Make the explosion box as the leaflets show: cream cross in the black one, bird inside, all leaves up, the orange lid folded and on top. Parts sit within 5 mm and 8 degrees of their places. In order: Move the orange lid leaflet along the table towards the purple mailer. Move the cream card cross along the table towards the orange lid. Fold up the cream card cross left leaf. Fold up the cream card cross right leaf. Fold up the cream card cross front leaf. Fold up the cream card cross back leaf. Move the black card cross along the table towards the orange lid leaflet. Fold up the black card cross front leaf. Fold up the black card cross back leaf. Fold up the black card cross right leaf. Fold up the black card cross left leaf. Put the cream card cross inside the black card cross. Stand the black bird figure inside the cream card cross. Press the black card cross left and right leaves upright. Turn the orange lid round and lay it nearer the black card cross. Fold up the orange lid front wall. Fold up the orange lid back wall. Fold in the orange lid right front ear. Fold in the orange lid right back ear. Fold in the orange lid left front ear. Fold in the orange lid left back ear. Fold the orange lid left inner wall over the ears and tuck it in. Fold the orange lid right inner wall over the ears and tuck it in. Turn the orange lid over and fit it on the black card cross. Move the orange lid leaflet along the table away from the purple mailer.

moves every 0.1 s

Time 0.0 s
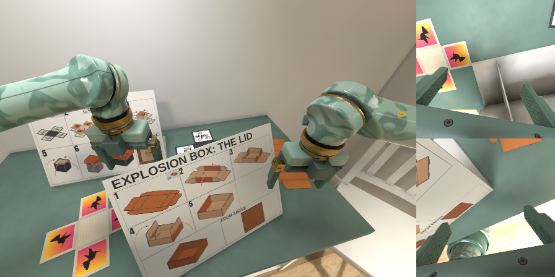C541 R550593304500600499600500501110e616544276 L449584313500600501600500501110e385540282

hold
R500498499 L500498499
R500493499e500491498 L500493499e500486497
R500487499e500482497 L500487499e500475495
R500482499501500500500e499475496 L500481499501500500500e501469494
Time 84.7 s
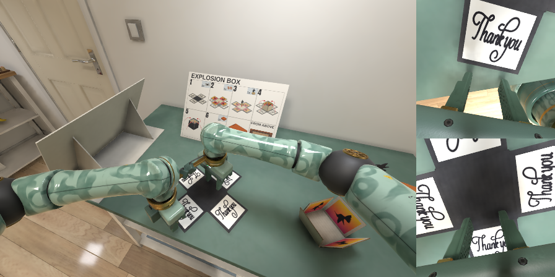C541 R501631329500600499430500571040e565569297 L467629297497600497571500430041e398574283

R500517499 L500511499
R501509500 L499508498501496502500
R501508499 L499506498501492503500e504504500
L502504502501494502500
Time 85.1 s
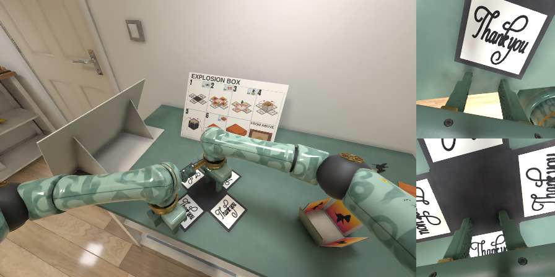C541 R501633330500600500430500571039e565571297 L467632297495600498575503434041e399577283

L505502505
R500508498 L507502507
R499508498 L507501507
L504501506
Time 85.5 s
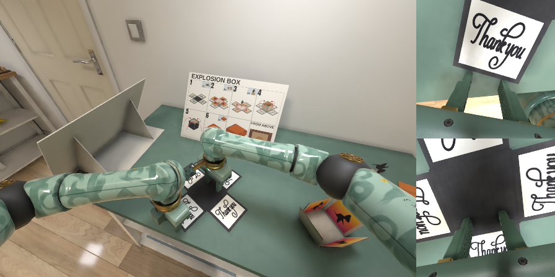C541 R501633330501600501430500571039e565571297 L468632298494600497575502434040e401577284

L503501505501499500500
hold
hold
L503499504496498495500
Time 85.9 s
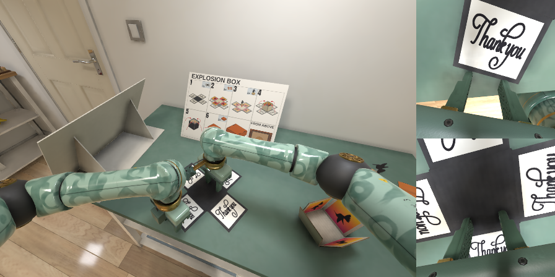C541 R501633330501600501430500571039e565571297 L468632298494600496575502434040e402577284

L502497504491498491500
L502496504493500491500
L503497505497502494500
R499508497 L502499505500507496500
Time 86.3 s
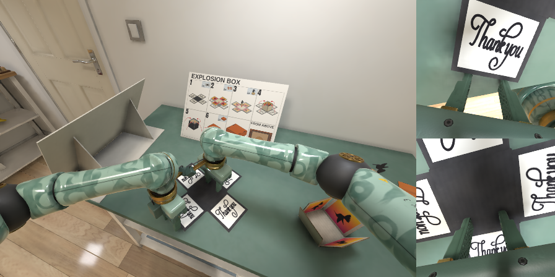C541 R501633330501600501430500571039e565571297 L469631298504599486573488432041e399578282

L502499505502511496500
L501497504508509494500
L502495504515504491500
L503492504518501490500
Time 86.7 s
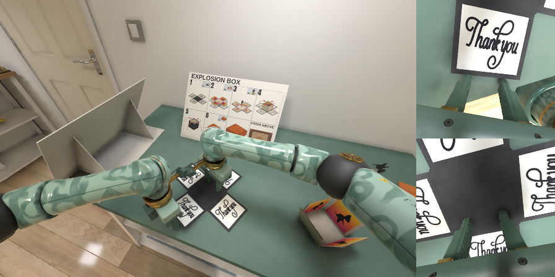C541 R501633330501600501430500571039e565571297 L468630299511599499565492424041e395580278

L504489504517500491500
L506484505512500496500e495503494
L508481507507499500500
L510480509503500502500
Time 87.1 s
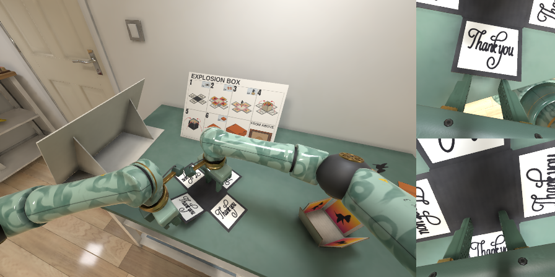C541 R501633330501600501430500571039e564571297 L470623301515598514566501425041e392580275

L511481511501500501500
L514481513500498500500
L516483515500496499500
L517491517500496498500
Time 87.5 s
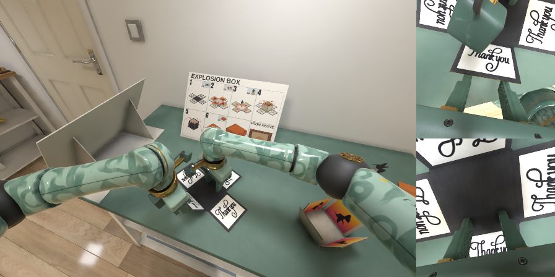C541 R501633330501600501430500571039e564571297 L476616306514598515569501427041e398575283

L517501517501496498500
L519507519503497496500
L521510520505499495500
L519513519508500492500
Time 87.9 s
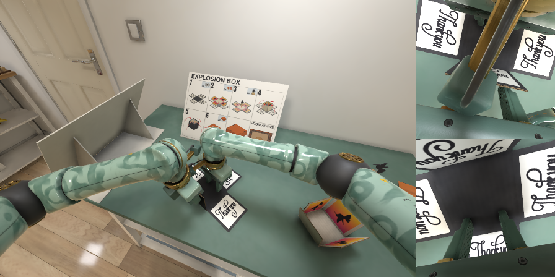C541 R501633330501600501430500571039e564571297 L484619314519596520571500429041e404578285

R499508497498500502500 L518514518511500489500
R500507498494500506500 L514513515512500488500
R500505499489500512500 L513512513511500489500
R501505499486500515500 L510512510505500496500
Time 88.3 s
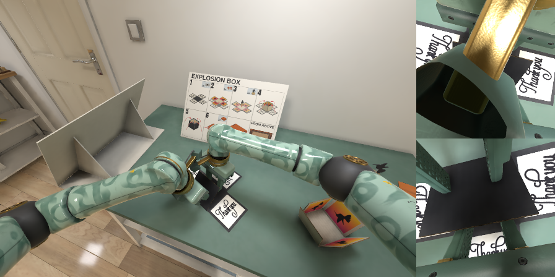C541 R501633330492599493429500571040e566572296 L490624320532589532571500429041e405588279

R502504500487501513500 L507511507498500503500
R507498504495501505500 L504508504494500506500
R513492511503501497500 L502505502494500506500
R519492519509500492500 L501506501492500508500
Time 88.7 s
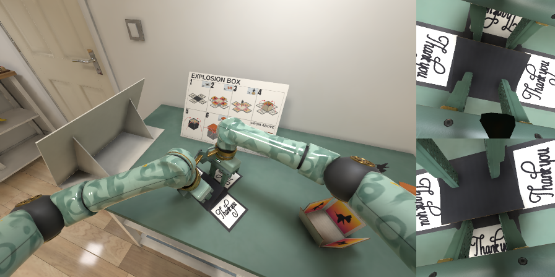C541 R504630332485598486430500571040e569572295 L492628322525593526571500429041e410587281

R523497522511500489500 L501507501490500510500
R524503522510500489500 L501508501490500510500
R520506519509500491500 L501507501491500509500
R511508511505500495500 L500504500495500505500
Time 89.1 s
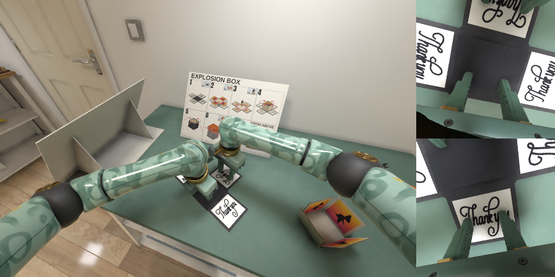C541 R513632341499600500429500571040e569570296 L492630322513598513571500429041e418583287

R504509504
R501506500501500499500
L500502500500500500500
hold
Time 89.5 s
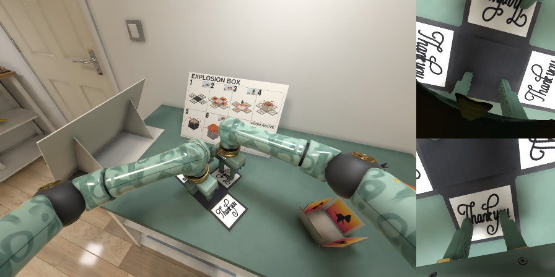C541 R513633342500600501430500571040e569570296 L492631323512599512571500429041e419583288

hold
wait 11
L501499501500500500500
L502484503497500503500
L503467505495501505500
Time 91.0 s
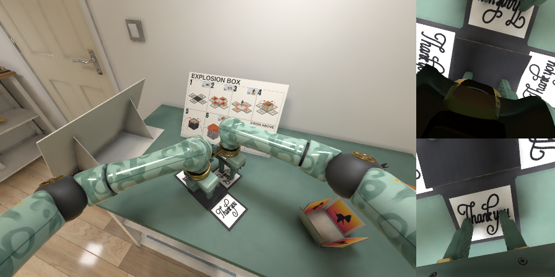C541 R513633342500600500430500571040e569570296 L493626323509599510571500429041e421581289

L503454505493501507500
L503452504492500508500
L503458504494500506500e515465515
L503469503497500503500e510476509
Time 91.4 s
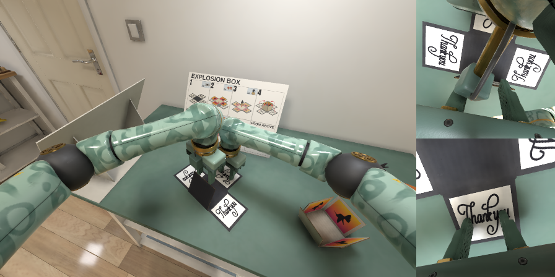C541 R513633342500600500430500571040e569570296 L494608325501600501570500429041e427565297

L500484501e503488504
L498498499
L496516496
L493529492
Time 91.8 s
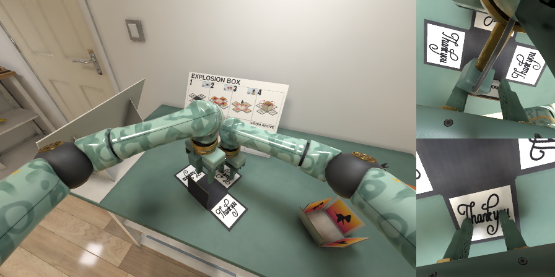C541 R513633342500600500430500571040e569570296 L493610323500600500570500429041e427564297

L482526482
L473517474
R500503499 L486516487e485514491
R501500500 L504524504e509519494
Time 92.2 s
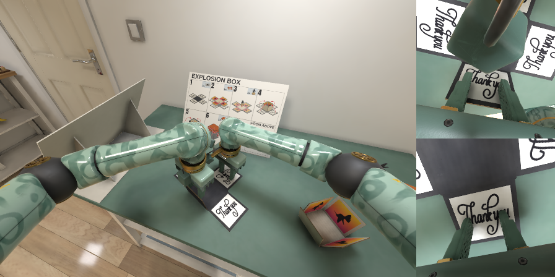C541 R514633342501600501430500571040e569570296 L487619318500600501570500429041e418571293

R505495505 L512532510499500501500e517522494
R511490511500501500500 L507535506
R520491520501501499500 L502526502
R527496526503500498500 L500516500
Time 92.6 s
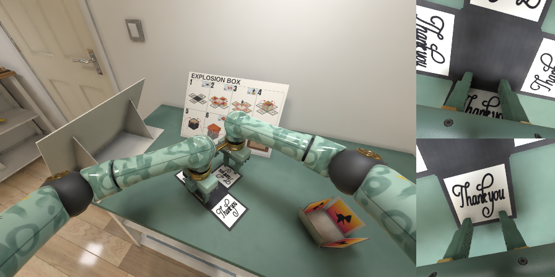C541 R520630348502600501430500572040e570568297 L489631320499600500570500429041e424579291

R521503519 L500509500
R508507507501501499500 L500507500
R501509501502505500500 L500508500
R501508501504508501500
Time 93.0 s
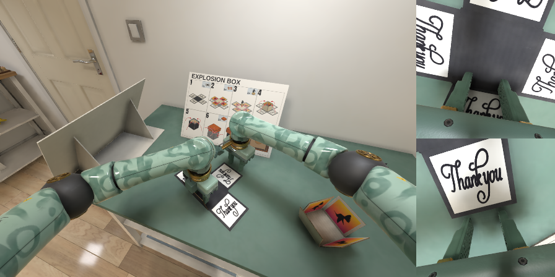C541 R523633352503600504432499573040e570569297 L489632320500600500570500429041e424580290

R500505499 L500509500
R496502496
R494502494 L501509501
R493502494 L502509501
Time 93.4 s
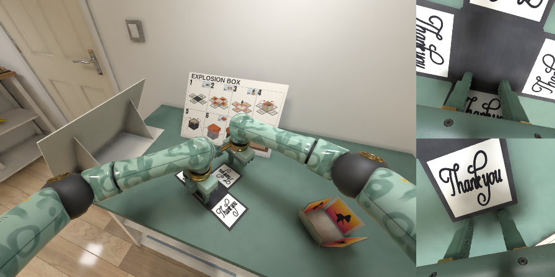C541 R523633351503600507435497576039e572570296 L489632320499600500570500429041e424580290

hold
hold
R495500496493501496500
R495498497489502492500
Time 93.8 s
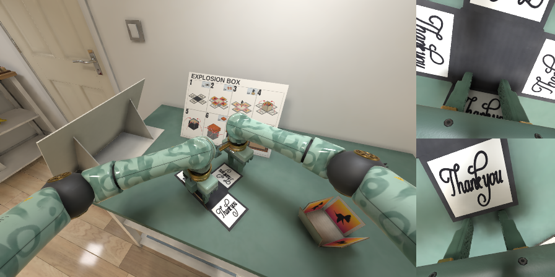C541 R523633351509600503436504576039e569569297 L489632320499600500570501429041e424580291

R494496497490500493500
R494497497493497497500
R493499498495491500500
R493500498496488503500
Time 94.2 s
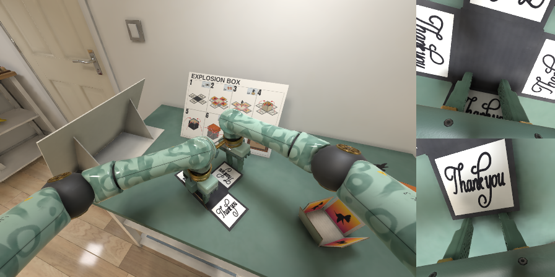C541 R523632351515599496430514570039e561567299 L489632320499600500570501429041e424580291

R494499499494491509500
R494497498492496516500
R494494496491499519500
R493491495491499518500
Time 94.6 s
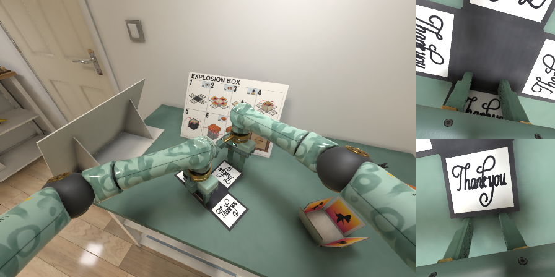C541 R522630351496599487425506566040e564567298 L489632320499600500570501429041e424580291

R492487494495499513500
R490484492500500508500
R488482490502500504500
R486482488
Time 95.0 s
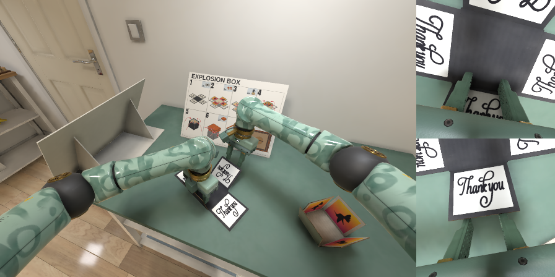C541 R519622348486598487426498567040e570567298 L489632320499600500570501429041e424580291

R486482487499501501500
R485484485498503500500
R484492485498505500500
R483501484497505501500
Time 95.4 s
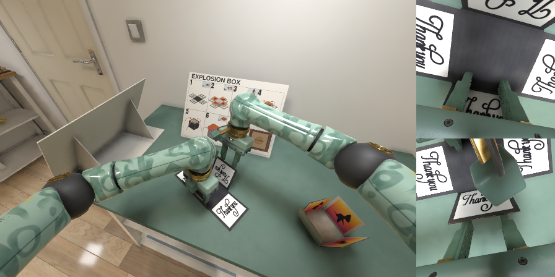C541 R512617341485598486429499571040e572565298 L489632320499600500570501429041e424580291

R481508482496503503500
R479511481494501505500
R480514481492500508500
R482514484490500511500 L501508501501500499500
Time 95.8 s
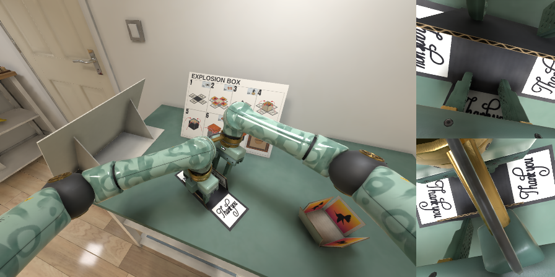C541 R504622333477595477430500572040e571569297 L489632320499600500570501429041e424580291

R486514487488500513500 L500507500506500494500
R488513489489500511500 L500505500511500488500
R490512491497500504500 L499505499513500486500
R492511493504500497500 L498502498513500486500
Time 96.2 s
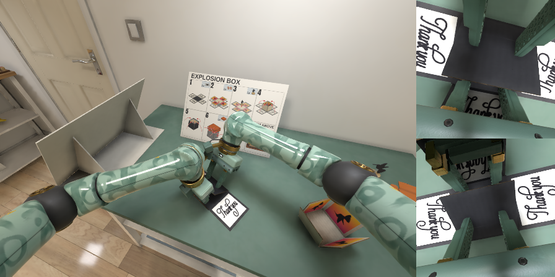C541 R499627328467589469430499572040e568575295 L489631320515598516570501429041e416585285

R496508496506500494500 L494488493508500491500
R498505498506500493500 L490470489502499498500
R499505499508500491500 L491454492495499505500
R499508499510500490500 L493449494489500511500
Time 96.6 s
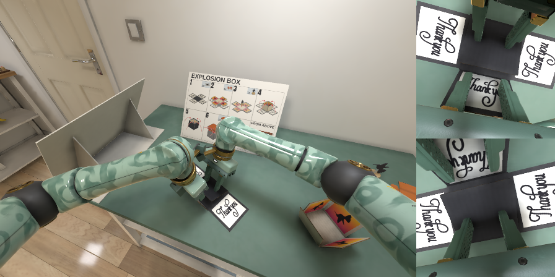C541 R498629327478595478430500572040e568574295 L486618317516597517571500429041e409580285

R499509499510500490500 L491453492486500514500
R499507498509500491500 L486460487486500514500
R499504498 L479474480490500510500
R499503499502500498500 L476489476495500505500e483486498
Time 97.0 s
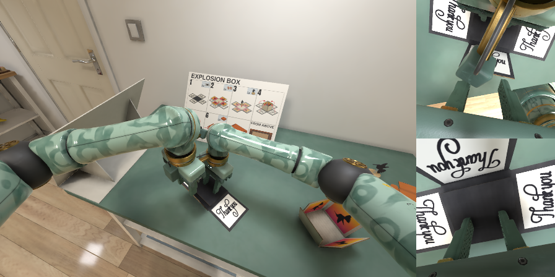C541 R498631327488599488430500572039e566574295 L479604310500600501570501429041e411561294

L483498482
L493500493
R500502499
hold
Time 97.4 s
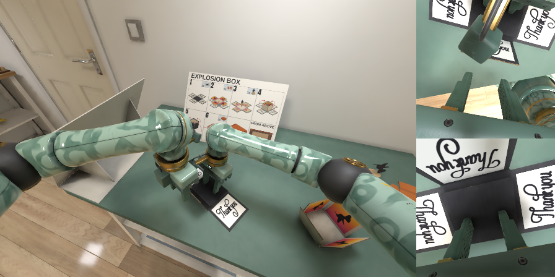C541 R498631327488599489430500572040e566573295 L476604307500600501571501429041e407560293

L499500501499501500471
L497500504500505500500
L495500508500509500500
L492500511500514500500
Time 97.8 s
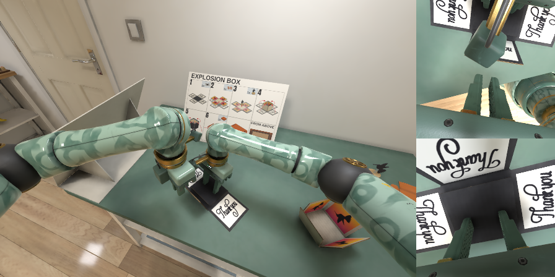C541 R498631327488599489430500572039e566573295 L475604310500600500564500423012e406561292

L490500514500518500500
L489500515500519500500
L489500516500519500500
L489500516500519500500
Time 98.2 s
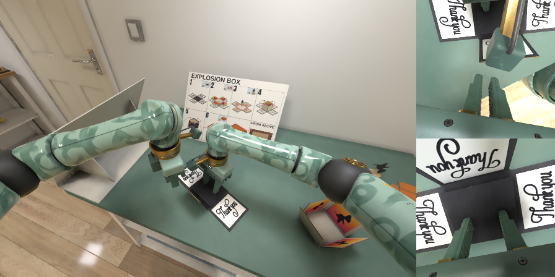C541 R498631327488599489430500572039e566573295 L470604316500600500540500408012e405563291

L489500515500519500500e499510496
L490500516501519500500
L492500516501519500500
L494500516500519500500
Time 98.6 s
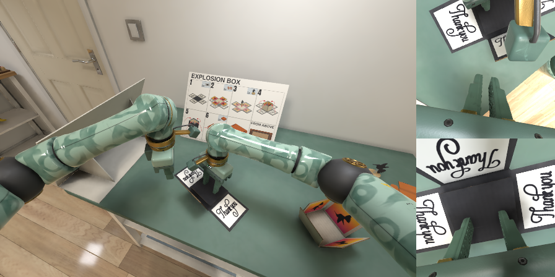C541 R498631327488599489430500572039e566574295 L467604322500600500516500401012e405567290

R500501500 L497500516500519500500
R502497501498500502500 L499500517501519500500
R505492502498500503500 L501499518501519500500
R508487505500500501500 L503500518500519500500e516508503
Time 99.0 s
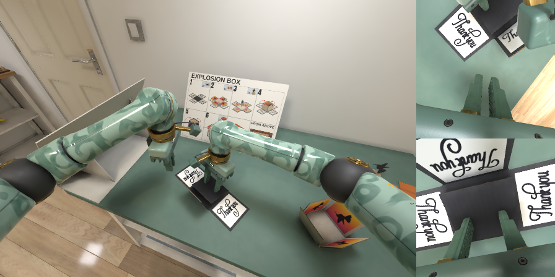C541 R499629327486598487430500572040e567573295 L466604330500600500485500401012e408569291

R509485507502500498500 L506500518500519500500
R511483509504500496500 L507500518501519500500e517501505
R513482512506500494500 L508499519501519500500e516497506
R518480517508500492500 L508499518501519500500
